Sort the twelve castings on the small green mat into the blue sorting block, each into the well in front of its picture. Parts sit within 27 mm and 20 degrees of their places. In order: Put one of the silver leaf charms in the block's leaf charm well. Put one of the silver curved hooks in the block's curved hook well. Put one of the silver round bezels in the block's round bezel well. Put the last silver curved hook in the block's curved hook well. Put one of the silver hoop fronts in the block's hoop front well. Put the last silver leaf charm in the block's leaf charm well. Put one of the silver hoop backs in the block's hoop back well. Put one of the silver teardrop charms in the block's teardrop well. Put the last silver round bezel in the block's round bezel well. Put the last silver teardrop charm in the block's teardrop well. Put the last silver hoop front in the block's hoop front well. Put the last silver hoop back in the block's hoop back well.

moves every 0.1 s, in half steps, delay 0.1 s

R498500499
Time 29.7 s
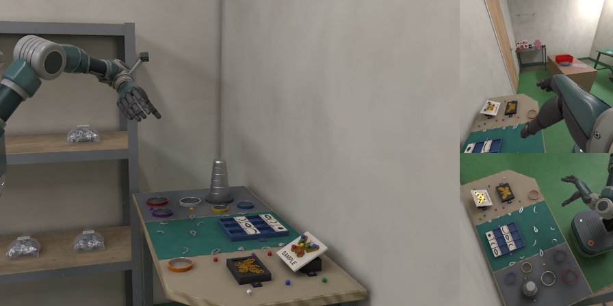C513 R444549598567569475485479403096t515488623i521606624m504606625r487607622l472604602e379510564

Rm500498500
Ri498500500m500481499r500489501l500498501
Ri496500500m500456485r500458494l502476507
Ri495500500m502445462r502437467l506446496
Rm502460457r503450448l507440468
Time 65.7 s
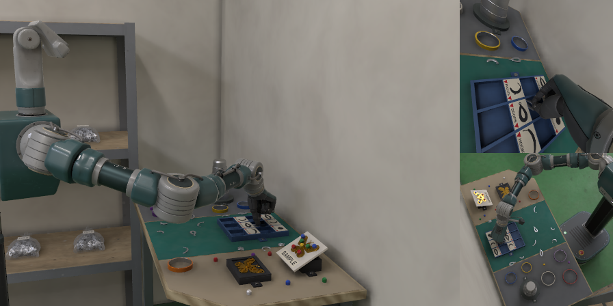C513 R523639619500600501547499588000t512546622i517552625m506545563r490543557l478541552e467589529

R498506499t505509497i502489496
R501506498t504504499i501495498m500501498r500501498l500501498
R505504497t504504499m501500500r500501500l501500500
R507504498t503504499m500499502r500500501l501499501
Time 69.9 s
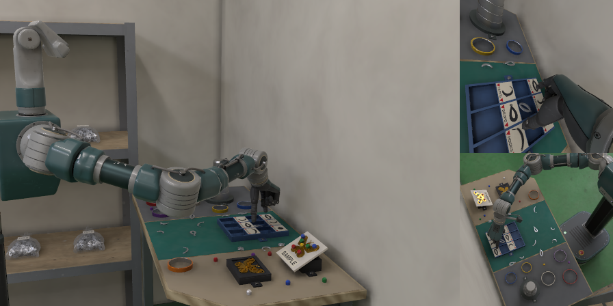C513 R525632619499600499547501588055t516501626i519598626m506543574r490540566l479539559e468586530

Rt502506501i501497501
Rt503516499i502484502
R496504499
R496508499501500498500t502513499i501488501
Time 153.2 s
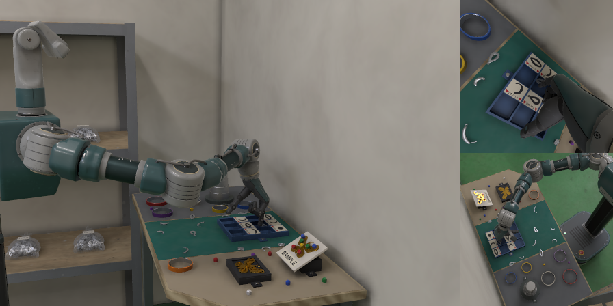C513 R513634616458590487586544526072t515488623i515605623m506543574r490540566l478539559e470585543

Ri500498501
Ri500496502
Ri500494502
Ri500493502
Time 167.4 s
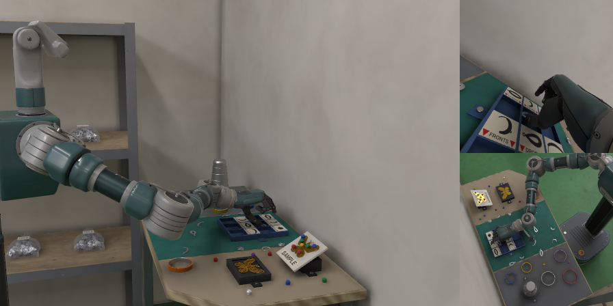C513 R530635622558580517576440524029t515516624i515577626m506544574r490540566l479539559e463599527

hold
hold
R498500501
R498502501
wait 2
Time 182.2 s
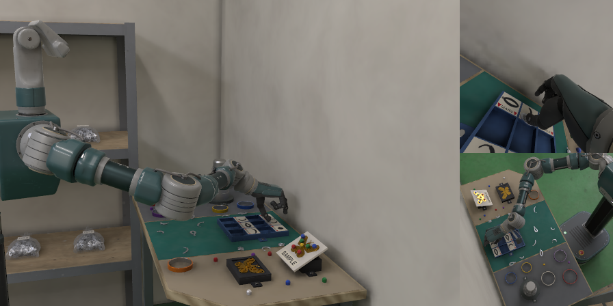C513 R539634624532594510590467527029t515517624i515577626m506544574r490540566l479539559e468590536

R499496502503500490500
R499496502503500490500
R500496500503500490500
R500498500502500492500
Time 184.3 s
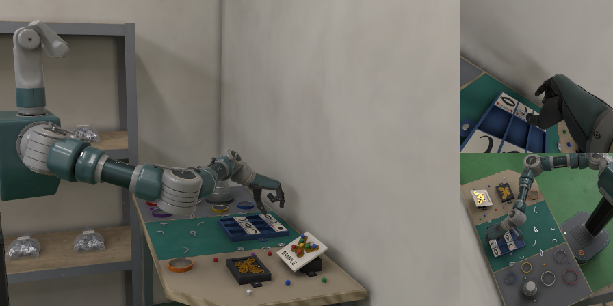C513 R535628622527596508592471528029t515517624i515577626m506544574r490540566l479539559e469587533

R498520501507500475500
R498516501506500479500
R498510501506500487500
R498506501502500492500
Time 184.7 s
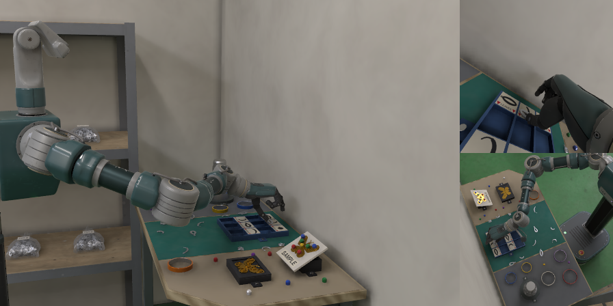C513 R536633622544589513585454526029t515517624i515577626m506544574r490540566l479539559e467593531

R499500502501500496500
R503500503
R505498503
R505498503
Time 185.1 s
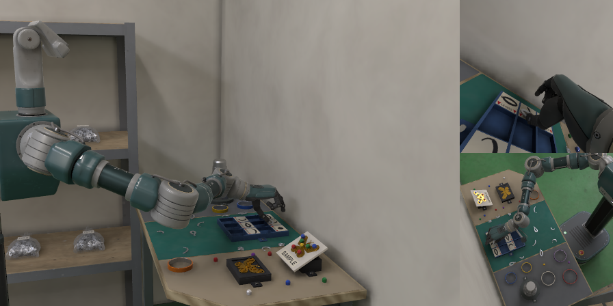C513 R537633623546588514584452526029t515517624i515577626m506544574r490540566l479539559e466594531

R503498503
R503498503
R499494502499500502500
R496488499499500504500
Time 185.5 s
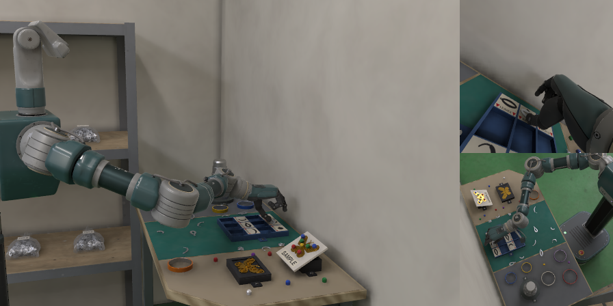C513 R538633623546588514584452526029t515517624i515577626m506544574r490540566l479539559e466594532

R490480497496500514500
R485474496492500523500
R478472496490500530500e513458506
R473476493489500534500
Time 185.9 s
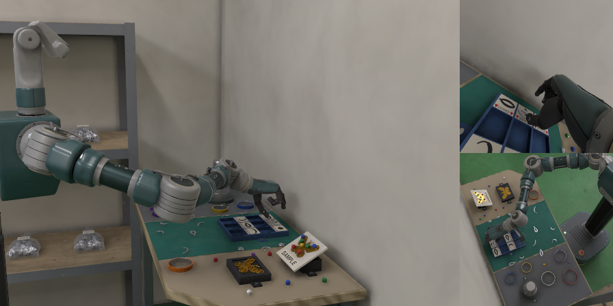C513 R536629622536593510589463527029t515517624i515577626m506544574r490540566l479539559e467591532

R469482492488500536500
R469490492491500533500
R478496496494500521500
hold
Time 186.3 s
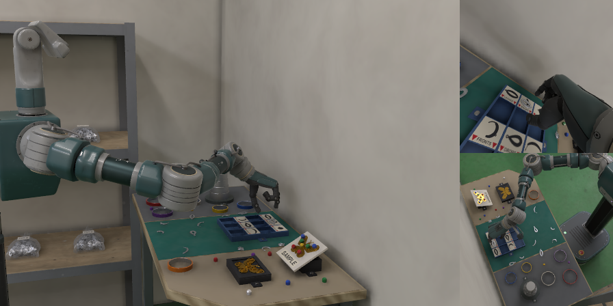C513 R530627620513599504595486529029t515517624i515577626m506544574r490540566l479539559e469584533

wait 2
Ri500502500
Rt500493501i499509501
Rt500483501i500519500
Rt500477500i500523499
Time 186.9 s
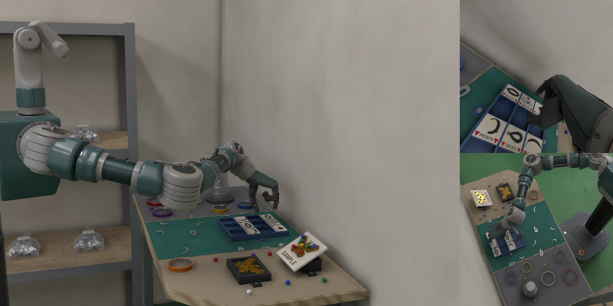C513 R530627620512599503595488528032t515515624i515580626m506544574r490540566l479539559e469583534

Rt501479498i501519497
hold
hold
Rt500498499
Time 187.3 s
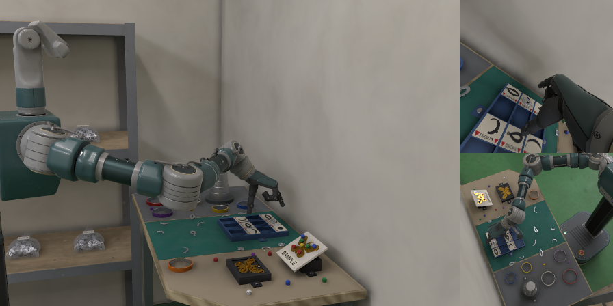C513 R530627620512599503595488528069t515490624i515605624m506544574r490540566l479539559e469584534

hold
hold
hold
hold
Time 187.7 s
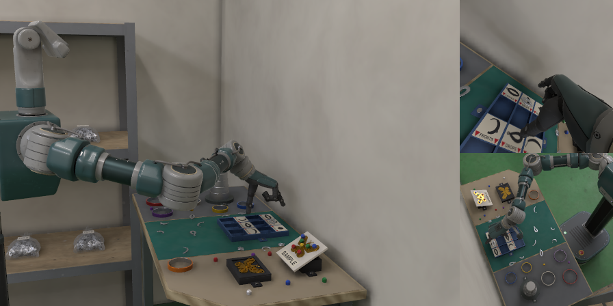C513 R530627620512599503595488528072t515488623i515606624m506544574r490540566l479539559e469584534

hold
Rt500509502i500492502
Rt500514502i500486502
Rt500515499i500484497
Rt500512493i500488493
Rt500511487i500490486
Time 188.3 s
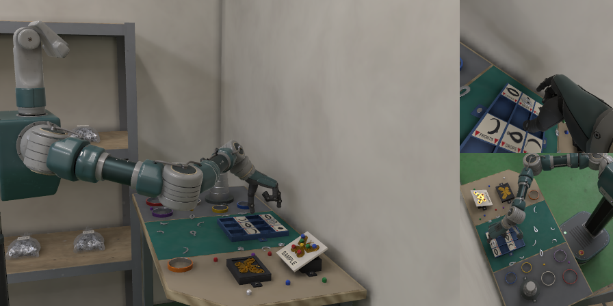C513 R530627620512599503595488528051t516501624i515591625m506544574r490540566l479539559e469584534

Rt500511485i500489486
Rt501511489i501489490
Rt501512494i501490496
Rt500506497i500497498m500500499r500500499l500500499
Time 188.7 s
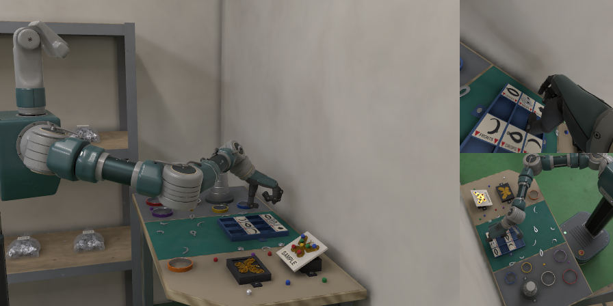C513 R530627620512599503595488528026t516518608i516574608m506544574r490540566l479539559e469584534

Rt500501499i500498500m499500500r500501500l500500501
Rt500501500i500498500m500500501r500500501l500500501
Rm500500501r500500501
Rt500501500
Rt501508498i502492497m500500498r500500498l501500498
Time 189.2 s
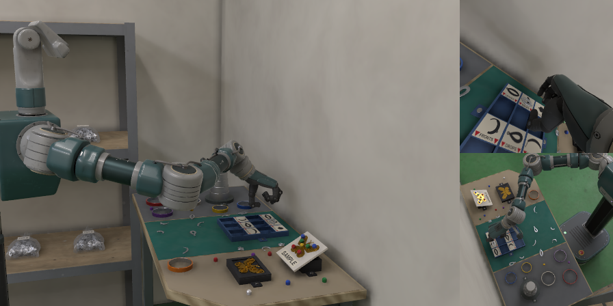C513 R530627620512599503595488528020t517522606i517570608m506544574r490540566l478539560e469584534

Rt500501500i500500501m500500499r500500499l500500499
Ri499502501
Rt500497501i499504501m500500501r500500501l500500501
hold
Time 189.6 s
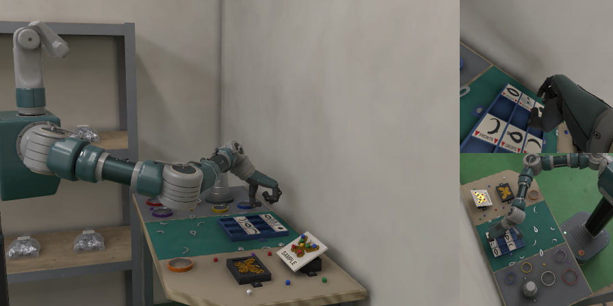C513 R530627620512599503595488528015t517526606i517568608m506543573r490540565l478539559e469584534

hold
R513514506498508506500
R529532508496516514500
R528542510495520517500
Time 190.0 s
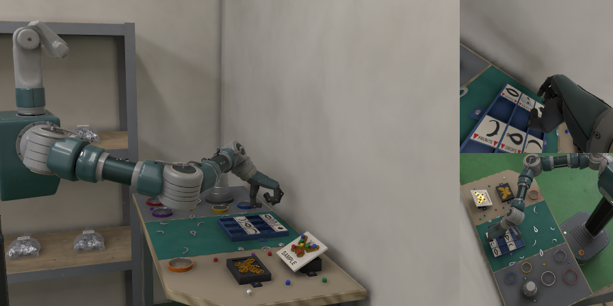C513 R532629621509600502596491525017t517524607i517570607m506543574r490540566l479539560e470584535

R517540505496518515500
R504528501
R500516500499504502500
hold
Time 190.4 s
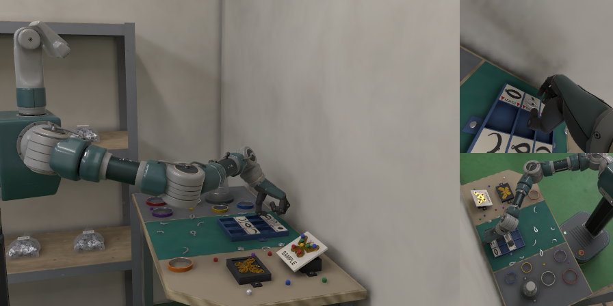C513 R535636622500600500599500516017t517524607i517570607m506543574r490540566l479539560e470586544

R498500501
hold
hold
R502508501
R506518500
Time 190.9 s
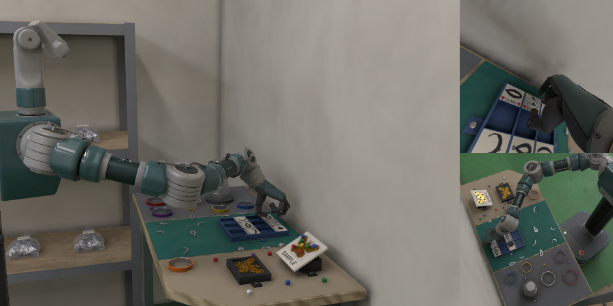C513 R535637622500600500599500516017t517524607i517570607m506543574r490540566l479539560e470586544

R504524501
R500520500
hold
hold
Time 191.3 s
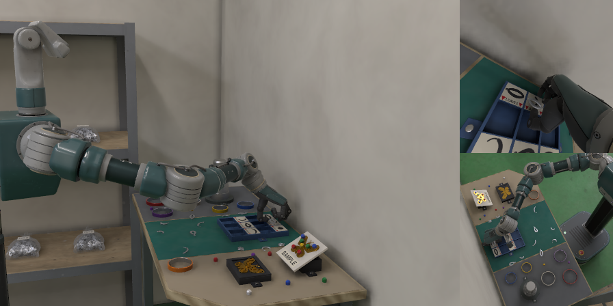C513 R536641622500600500599500516017t517524607i517570607m506543574r490540566l479539560e469588545

R498498501
hold
Rt500503500i500498500
R496500501t501505500i501495500
hold
Ri500495500
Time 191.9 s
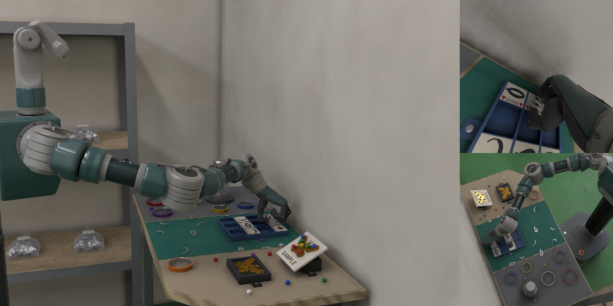C513 R536641622500600500599500516014t517527607i517568607m506543574r490540566l479539560e469588546

R498500499i500495500
Rt500502500
Rt500502500i501495500
Rt500503500i501495500
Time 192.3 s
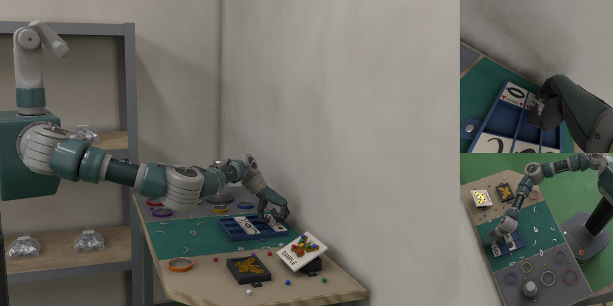C513 R536642622500600500599500516008t518529606i518562607m506543574r490540566l479539560e469588545

Rt500504500
Rt500501499i500499499
Rt500503498i500497498m500500497r500500497l500500498
Rl501500497
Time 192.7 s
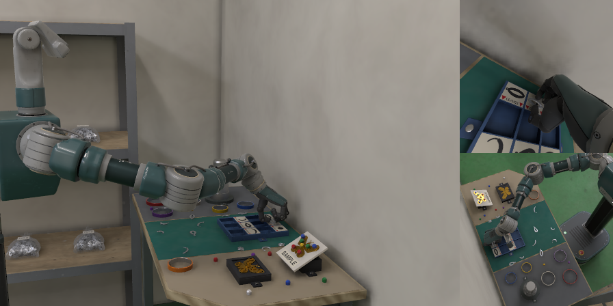C513 R536641622500600500599500516005t518531607i518560608m506543574r490540566l479539560e469588545

R498498499t500504498i500496498m500500497r500500497
R498490499i501495498m500500497r500500497l501501497
R498480499501500498500m500500497r500500497
R495470503509500484500m500500497r500500497l500500498e502490476
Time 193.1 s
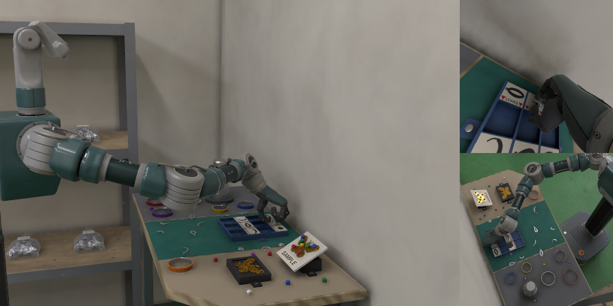C513 R536641622500600500599500516005t518532606i518560608m506544570r490540562l479540556e469588545

R491466502517500467500m500500497r500500497l500500498e498504454
R487466503522500456500e492514444
R484470506524500457500m500500497r500501498l500501498
R485480508516500471500
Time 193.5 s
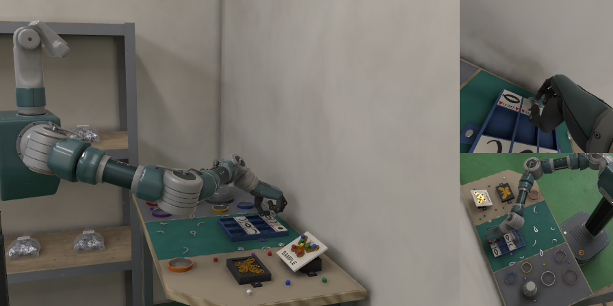C513 R536635622519598509597480514005t518532606i518560608m506544567r490540559l479540554e469588537

hold
Rm500501500r499502499
hold
R496498501498498499500
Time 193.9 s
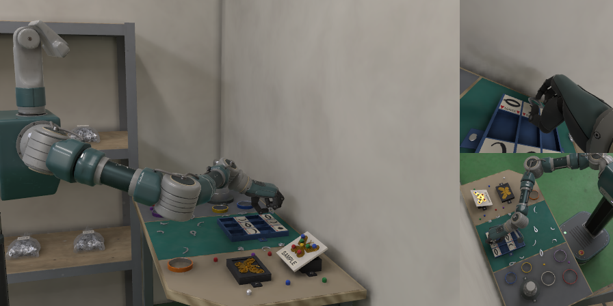C513 R535633624531594516594467513005t518532606i518560608m506544565r490542557l479541552e468590534

R477498510494494500500
R455498521485486502500
R442504532471476507500
R442512532458470511500
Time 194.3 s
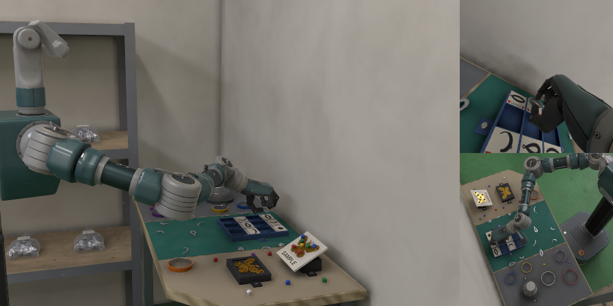C513 R529633626529595511593469521005t518532606i518560608m506545565r490543557l478541552e468590535

R451516528450474518500
R464518519449482520500e510470565
R476522514458488518500
R483526508471490515500
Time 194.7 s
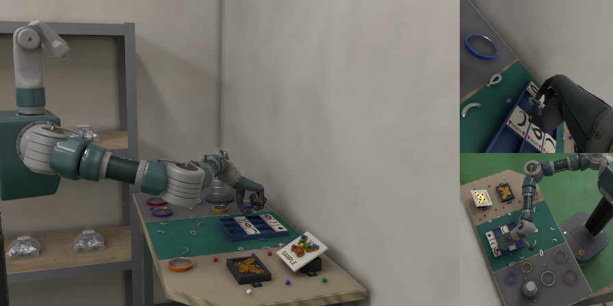C513 R520636630518597483590491543005t518532606i518560608m506545565r490543557l478541552e470585545

R491524504485494508500
R496516499
R498508499
R498502499
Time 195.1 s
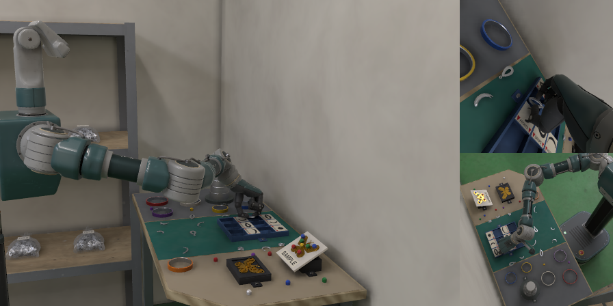C513 R519641630514596474588500547005t518532606i518560608m506545565r490543557l478541552e470585551

hold
hold
Rt500502499i501496498
R498498501500502500500t500501500i500499500
Rt500499500i500501500
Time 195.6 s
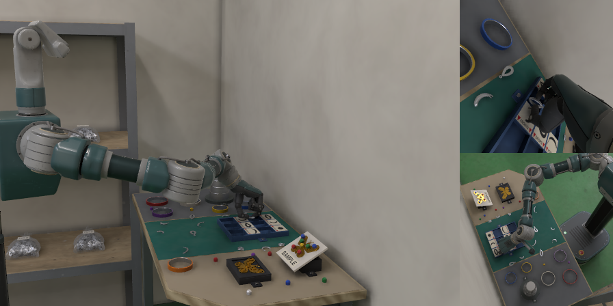C513 R519641630514596474588500547005t518532606i518560608m506545565r490543557l478541552e470585550

R496496501501502498500t500498500
R494486500t500497500i500502500
R488476497505502497500t500493501i499508500m500499504r500500502l500500502
R478472496521502491500i499508500m500500506r501497504l500499503
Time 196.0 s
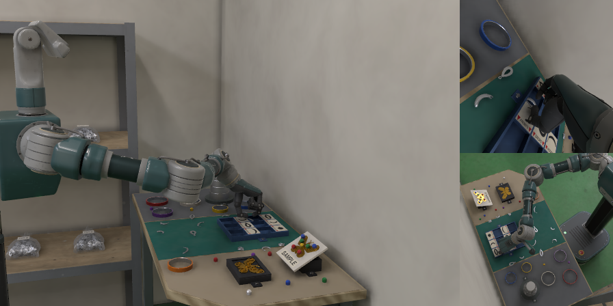C513 R518639630514596474589499545009t518530607i518562608m506545565r490543557l478541552e470585550

R469476494540502484500t499496500m500500506r501497504
R461484490551502480500m500500505r500498504
R457488489553504481500l500500502e485530417
R443490489547508486500m500500502r500500502
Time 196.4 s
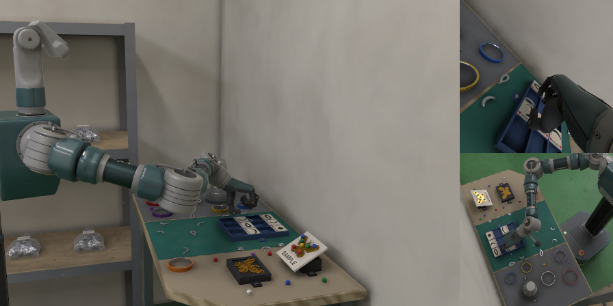C513 R513635629524597501589477541017t517524607i517569608m506544572r490539562l478540555e469588538

R422490490541514492500m500500501r500500502
R400494486528522503500r500500502l501500502
R391498483516528510500e489530501
R395504482501530521500r500501501e498520524
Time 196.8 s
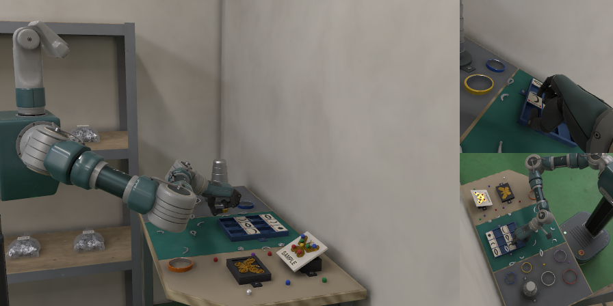C513 R497633627529593522591466523017t517524607i517569608m506544574r490539565l479540558e465595528

R407510485488526530500r500501501l500500501e502514540
R426514489476520537500e506506549
R444516491471514538500l500499501
R464522495473508530500
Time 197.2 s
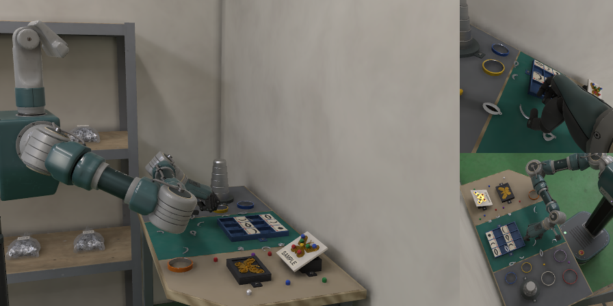C513 R480635624516598513598483509017t517524607i517569608m506544574r490540566l479540559e465598534

R476526498482506520500
R486524498491504510500
R494516500
hold
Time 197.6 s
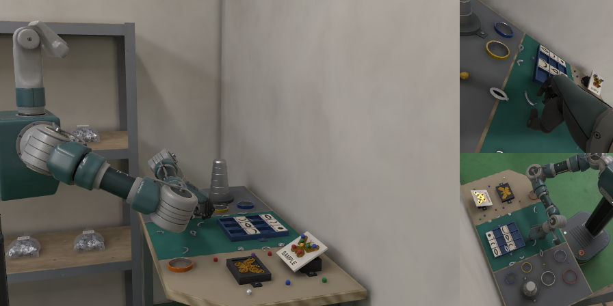C513 R474641623500600500600500505017t517524607i517569608m506544574r490540566l479539560e465600540

hold
hold
R502506501500498500500t501503500i500497500
R506512500t501505500i501495500
R506514500498498499500i501495500
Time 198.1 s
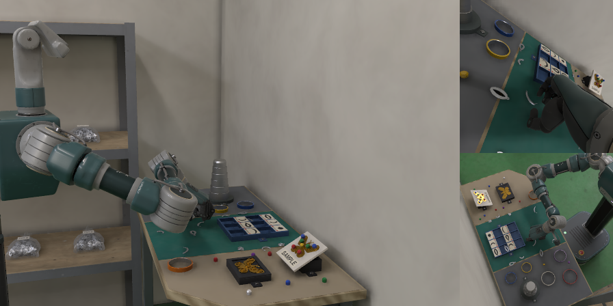C513 R475641623500600500600500505016t517525607i517569608m506544574r490540566l479539560e465600540

R502514501
R498514501t500502500
R496514501t500498499i500499499
R498508501t500501498i500495498m500500499r500500499l500500499
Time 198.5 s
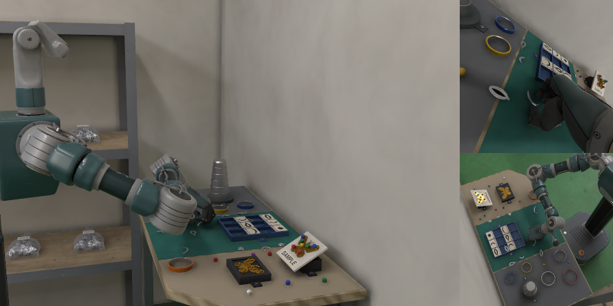C513 R476645623500600499600500506009t518530607i518564608m506544574r490540566l479539560e464601540

R498504499t500501500i499500500m500500501r499500500l501500500
Rt500502499i500498499m500499500r500500499
Rt500501501i500502501m500500501r500500501
Rt500502501i500498501
Rt500504501i500496501
